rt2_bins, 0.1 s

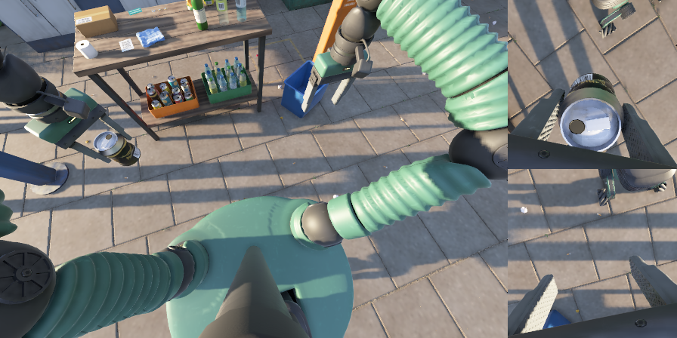R 385 -309 1110, -1 0 -100, 0 100 0, 88. L 401 282 1110, 0 -1 -100, -71 70 -1, 67. Base. Camera 89 -14 1511, 35 -10 -93, -28 -96 0

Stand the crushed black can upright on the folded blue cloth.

0 128 128 128 128 128 128 51 128 128 128 128 128 128 108 134 135 132
